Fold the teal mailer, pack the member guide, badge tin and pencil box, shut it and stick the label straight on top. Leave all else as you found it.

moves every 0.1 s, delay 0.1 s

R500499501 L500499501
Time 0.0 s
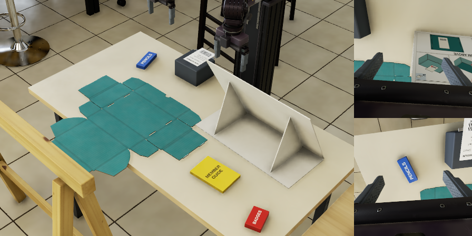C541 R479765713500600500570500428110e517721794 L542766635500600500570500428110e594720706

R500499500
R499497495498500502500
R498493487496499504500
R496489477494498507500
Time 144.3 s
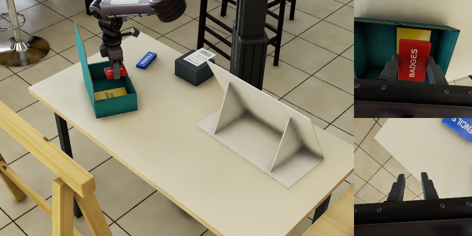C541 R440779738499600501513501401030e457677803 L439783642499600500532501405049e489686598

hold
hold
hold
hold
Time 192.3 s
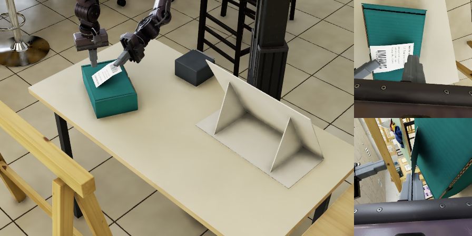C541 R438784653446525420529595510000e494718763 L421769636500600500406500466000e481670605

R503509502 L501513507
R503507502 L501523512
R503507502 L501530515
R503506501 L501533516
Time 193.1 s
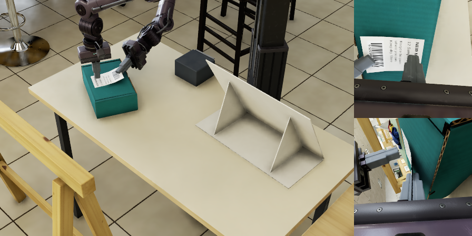C541 R439790653446525420529595510000e496720760 L420790646500600500406500466000e479682620

L502509501
L502506500
R501499501500500500510 L502504501
R501499501500500500508
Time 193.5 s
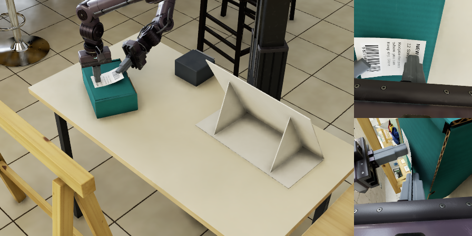C541 R439790653445525420529595510000e496720760 L421793646500600500406500466000e479684622

hold
hold
hold
hold
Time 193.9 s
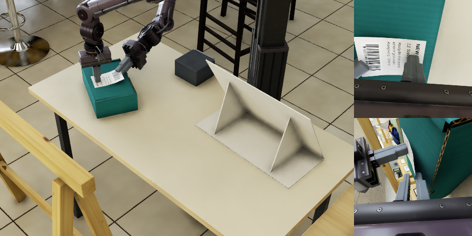C541 R439790653445525420529595510007e496720760 L421793646500600500406500466000e479684622

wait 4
R500499500
hold
hold
R500500500
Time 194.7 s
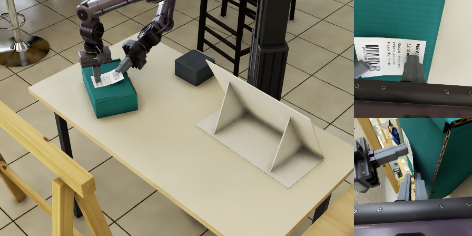C541 R439789653445525420529595510007e496720760 L421793646500600500406500466000e479684622

hold
R501499500
R504499502
R507499503
R512498505
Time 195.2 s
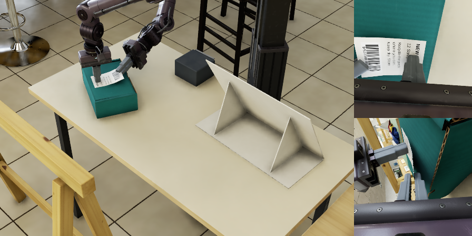C541 R440789654446525420529595510007e496720761 L421793646500600500406500466000e479684622

R516496507
R521493515 L503500501
R524488524e501492529 L505496502
R526482536 L510493504
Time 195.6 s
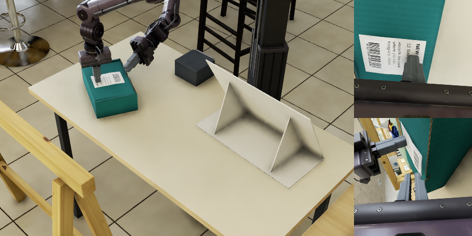C541 R449786660445526420529595510007e498718771 L421793646500600500406500466000e479684620

R526478542 L514490505
R521482536 L518494505
R514487524 L519499506
R507494511 L514506504
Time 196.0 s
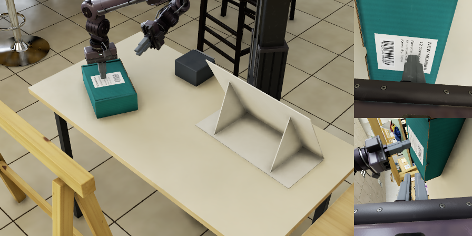C541 R458779675445525420529595510007e501712787 L428791649500600500406499466000e481683613

L507509501
L503508500
L503504500
R501499500 L504499501
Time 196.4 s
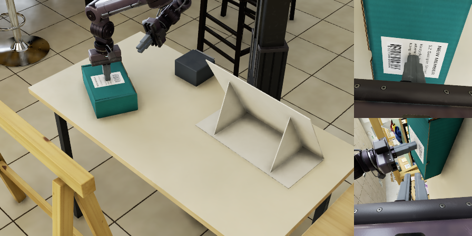C541 R458779676446525420529595510007e501711788 L429793649500600500406500466000e482684613

L507495502
L510491503e499493494
L514491505
L518496506
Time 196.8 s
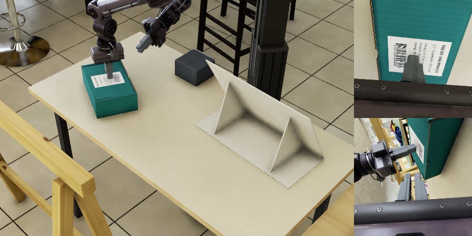C541 R458778676446525420529595510007e501711788 L433791651500600500406500466000e482682610

L519501506
L514506505
L507509502
L503508501
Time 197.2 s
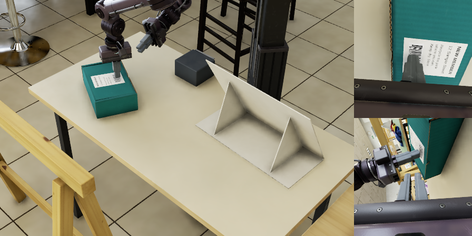C541 R458778676446525420529595510007e501711788 L439793652500600500406500466000e483684608

L502505500
hold
R501500500
hold
hold
